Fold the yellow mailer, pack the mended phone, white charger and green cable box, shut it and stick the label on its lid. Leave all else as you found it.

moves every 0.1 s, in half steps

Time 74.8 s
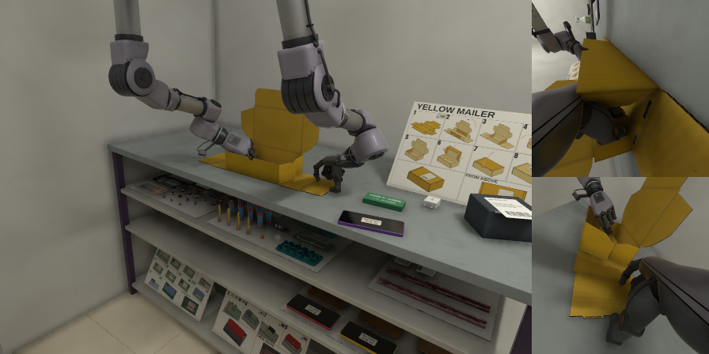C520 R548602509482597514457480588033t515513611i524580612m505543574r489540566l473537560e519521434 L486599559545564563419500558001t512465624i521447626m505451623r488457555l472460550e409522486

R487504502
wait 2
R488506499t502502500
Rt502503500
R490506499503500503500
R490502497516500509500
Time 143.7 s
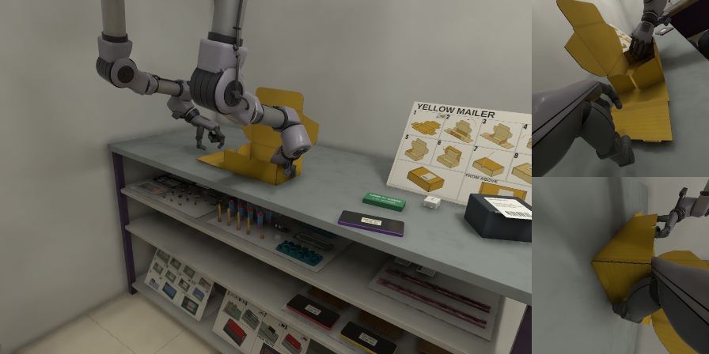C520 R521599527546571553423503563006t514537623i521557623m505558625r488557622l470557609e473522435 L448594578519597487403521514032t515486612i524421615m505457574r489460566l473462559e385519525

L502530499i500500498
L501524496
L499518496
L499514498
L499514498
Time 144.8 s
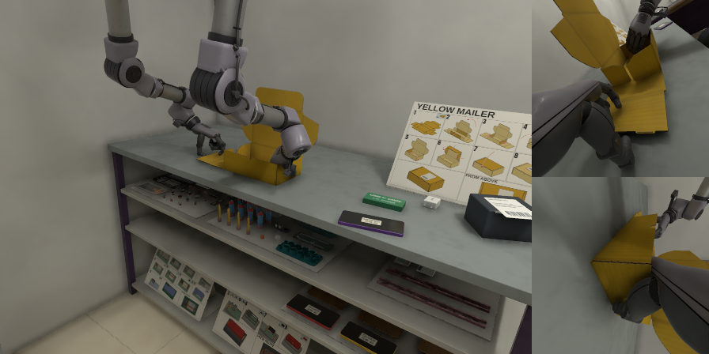C520 R521599527546571553423503563006t514537623i521557623m505558625r488557622l470557609e473522435 L448602578519597487403521514033t515487611i524420612m505457574r489460567l473462559e389519527

L500504500
L501506496
L504506493
L507506491
L507506490t500500501
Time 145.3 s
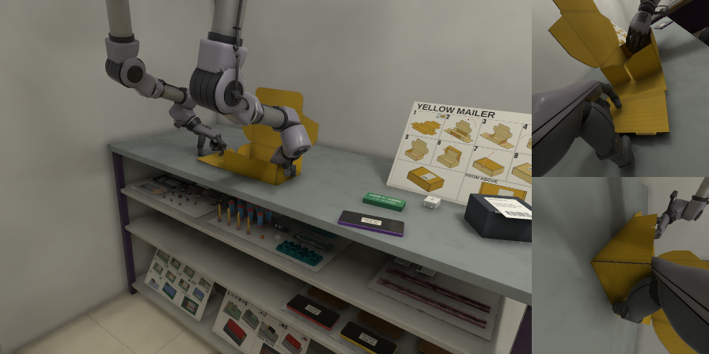C520 R521599527546571553423503563006t514537623i521557623m505558625r488557622l470557609e473522435 L449603578519597487403521514033t515487610i524420612m505457574r489460567l473462559e390519527

L507506490
L508506488
L507506490
Lt501500501
hold
hold
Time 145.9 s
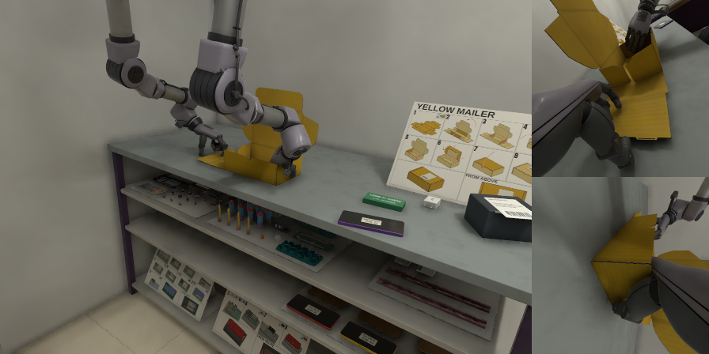C520 R521599527546571553423503563006t513536623i521557623m505557624r488557622l470557609e473522435 L450602578518598487403520514034t515487611i524420612m505457574r489460567l473462559e391520526

L503504490498502493500
L498502491494502477500
L496498493491500464500t502499501
L496494491492500462500t502499502
L498490491492500462500
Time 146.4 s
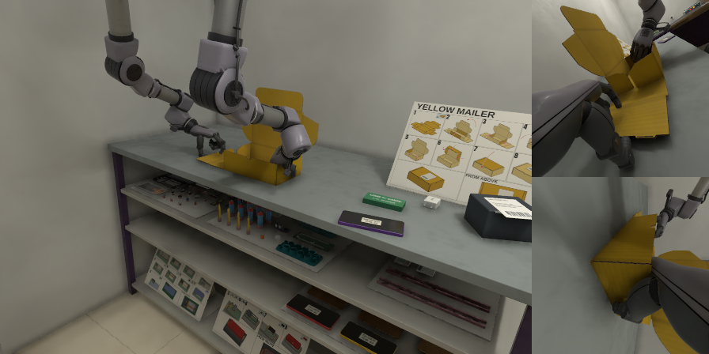C520 R521599527546571553423503563006t513536623i521557623m505557624r488557622l470557609e473522435 L450601577537592484409539514034t515487611i524420612m505457574r489460567l473462559e388518532

L500486494494498469500
L500482492495498480500
L502478492497500489500t503496500
L502474494
L502472494t503496499
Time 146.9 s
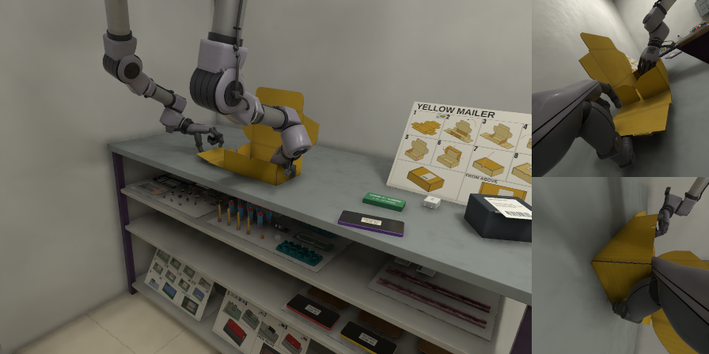C520 R521599527546571553423503563006t514537623i521558623m505557624r488557622l470557609e473522435 L450595577550584482416553513033t517487612i524420612m505457574r489460567l473462559e385517534

L499476498
L498486499
Lt499499499
Lt499500499
hold
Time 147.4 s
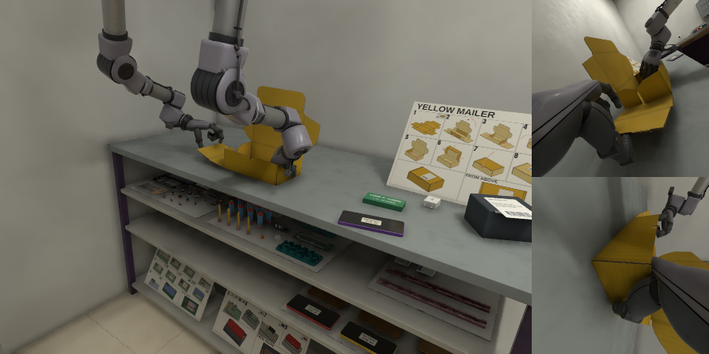C520 R521599527546571554422502563006t514537623i521558623m505557624r488557622l470557609e473522435 L450592576551584481416553513032t517485611i524420612m505457574r489460567l473462559e382517532

L503490497t499501499
L509464492t499501500
L517444484500498500500
R497526495 L527440477t499500500
L535446471
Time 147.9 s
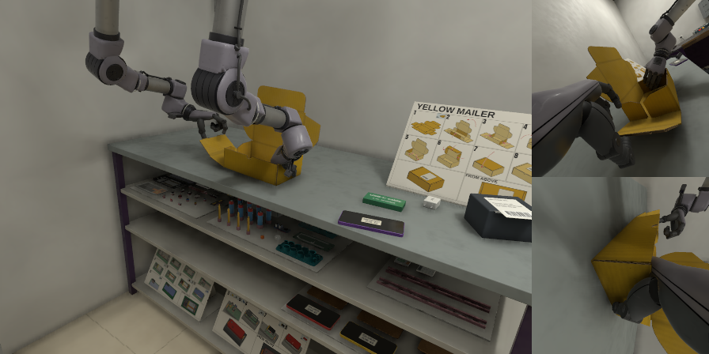C520 R521599527545571554422502563006t514537623i521558623m505557624r488557622l470557609e474522435 L455580573551584482416553512033t515487611i524420612m505457574r489460567l473462559e376517525

L543452466
L546460463
L549468460
L551476458
L554482455
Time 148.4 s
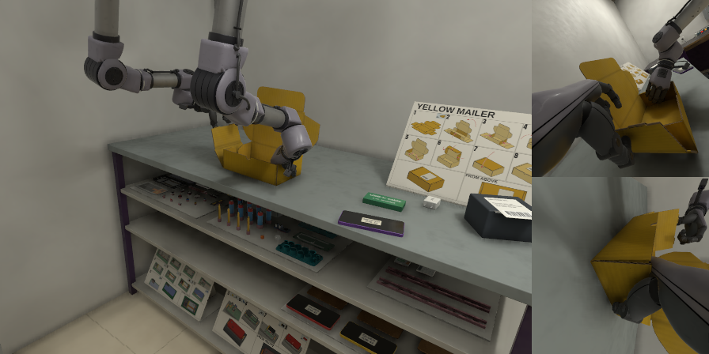C520 R521599527546571553422503563006t514537623i521557623m505557624r488557622l470557609e473522435 L468571563551584482416553512033t515487611i524420612m505457574r489460567l473462559e380520515

L535492471500500500500
L485504510504498501500
L437514546507498504500t500500501
L417516559511500505500
L420518556515502506500
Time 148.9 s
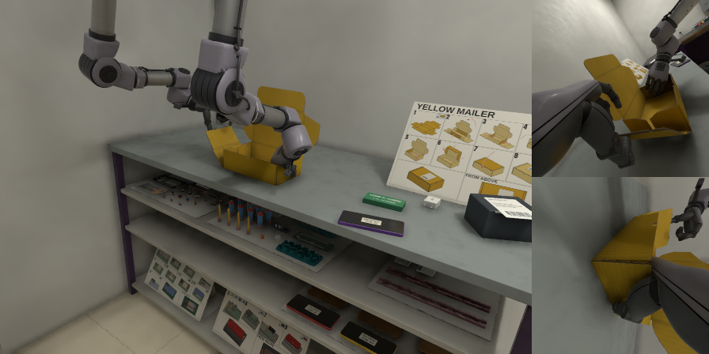C520 R521599527546571554422503563006t514537623i521557623m505557624r488557622l470557609e473522435 L459572571548587488415550515034t515487611i524420612m505457574r489460567l473462559e375519517

L428520548520508510500
L432522541527512514500
L438522536529514515500
L451520527526514512500
L475510516
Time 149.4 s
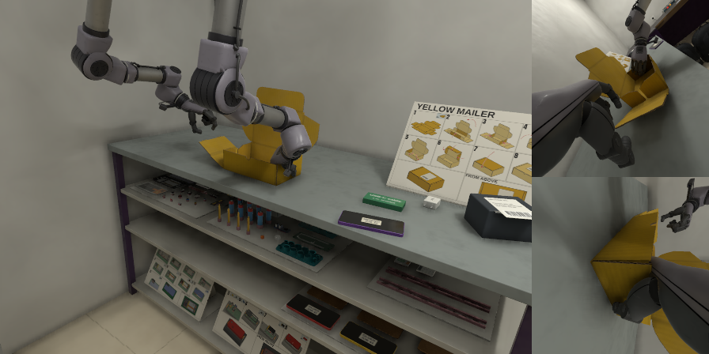C520 R521599527546571553423503563006t514537623i521557623m505557624r488557622l470557609e473522435 L443578581538592503413535534033t515487612i524420612m505457574r489460567l473462559e366514525

hold
L499502498
hold
Li500500501
Lt500503505i500495507m500499508r500501502l500500501
Lt500511511i501486512m500493527r501503518l501503511
Lt500520511i501481511m500467546r499481545l499494534
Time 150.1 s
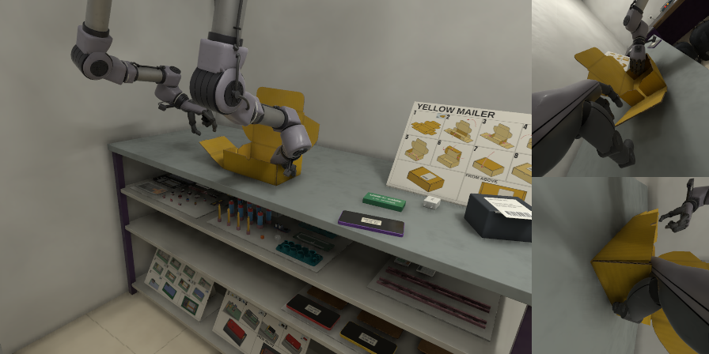C520 R521599527546571553423503563006t514537623i521557623m505557624r488557622l470557609e473522435 L442578581538592503413535534040t515490617i524414620m505456584r489462571l473463562e366514525

Lt500520507i502481505m500443542r496448552l494465548
Lm500444524r495434535l487437533
Lt501506500m500472507r496450511l489446512
Lt501503499i500499500m500487499r498479500
Lr499492499l498489495
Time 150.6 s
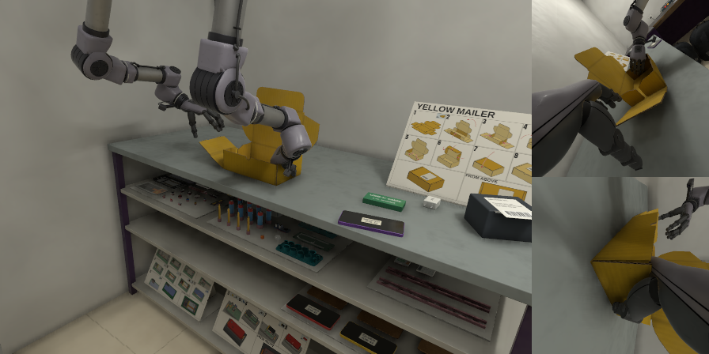C520 R521599527546571553423503563006t514537623i521557623m505557624r488557622l470557609e473522435 L442578581538592503413535534096t515511623i526395625m505398627r484397622l462404606e366514525

L495502503504500501500t500494501i500502501m500499499r500502499l501503501
L487502511510502503500t500490501i499505500m500505499r501507499l502507503
L478504519515504504500t499488501i499508501m500510500r501510499l502510504
L474508520517506505500t500488500i499510500m500511500r501510500l502508501
L476514518518506503500t500489500i499510500m500511500r501510500l502509501
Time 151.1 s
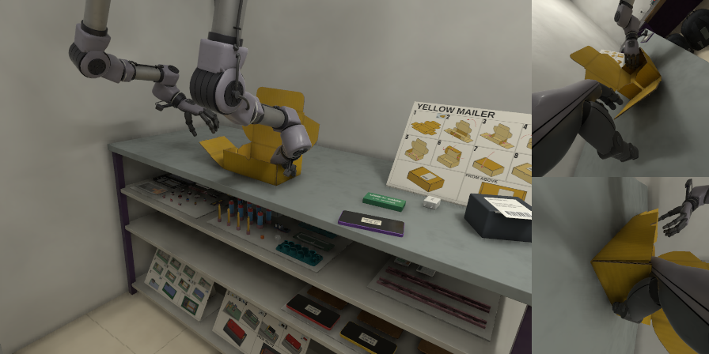C520 R521599527546571553423503563006t514537623i521557623m505557624r488557622l470557609e473522435 L438579585536593513413528540076t515497624i525406626m505406625r485407622l464415610e364512526

L484520514516508501500t500489500i499511500m500511500r501511500l501506500
L489526509516508501500i499510500m500511500r501511500l501503500
L495532503515510498500t500494500i499511500m500511500r501510500l501503500
L500536500513510498500t500496500i500504500m500505500r500505500
L502536499513510498500t500497500i500504500m500505500r500504500
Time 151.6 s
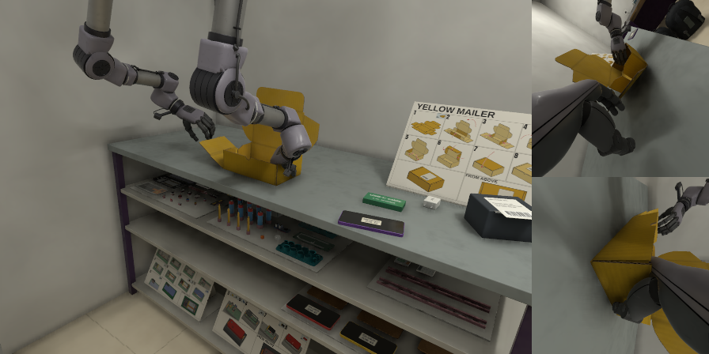C520 R521599527546571553423503563006t514537623i521557623m505557624r488557622l470557609e473522435 L436587588538590522417523551052t515486624i524419626m505420625r486421622l465421610e367513527

L509536492507510496500m500501500
L524532480497506489500t500490499i499507499m500504499r500501500
L537522471491500481500t500499500i500502500m500501500
L541508464491496474500
L540498462491496473500
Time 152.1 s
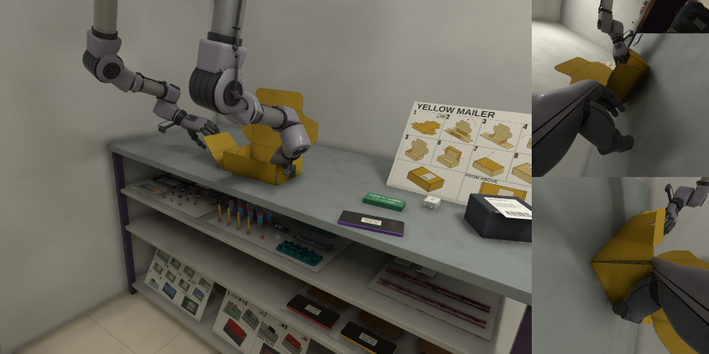C520 R521599527547571553423504564006t513536623i521557623m505557624r488557622l470557609e473522435 L445592582553583519423537552046t515483624i523423626m505423625r486422622l465421610e374516527

L541490460491496473500
L539480465492494471500m500499500
L539478465492494471500
L539480465491494473500
L541482464493494473500m500499500
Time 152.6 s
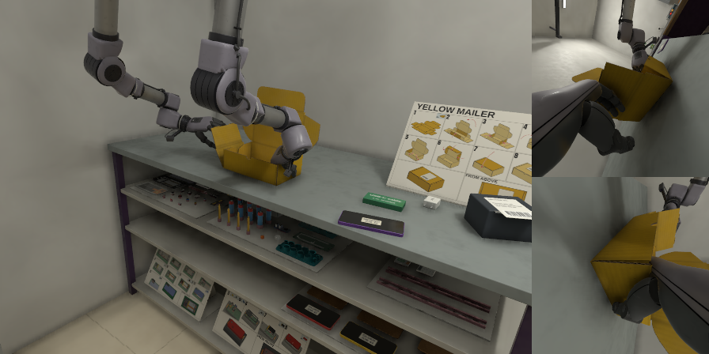C520 R521599527546571554422503563006t514536623i521557623m505557624r488557622l470557609e473522435 L456587574570569517432558545047t515485624i523423626m505422625r486422622l465421610e376518523

L540486463494494476500
L543492460498492479500
L543498460501490482500
L546502457504488485500
L545504459507490491500
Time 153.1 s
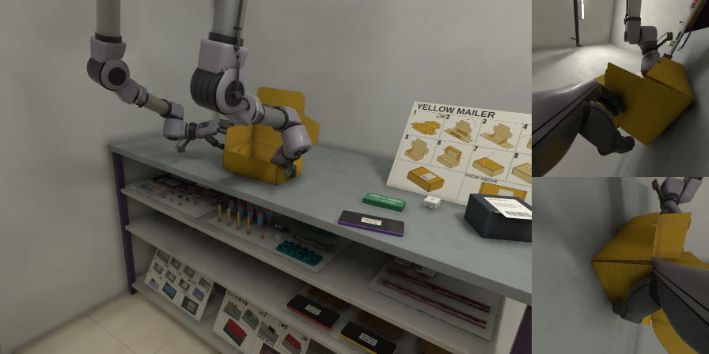C520 R521599527546571553423503563006t514536623i521557623m505557624r488557622l470557609e473522435 L469584563581554525441570540045t515485624i523429625m505422625r486422622l465421610e382521515

L544506463508496502500i500498500
L546512461509500513500i501488502
L539516465514502523500i502481503
L523518477519500528500i502483502m500501500
R495526495 L510514493522500531500
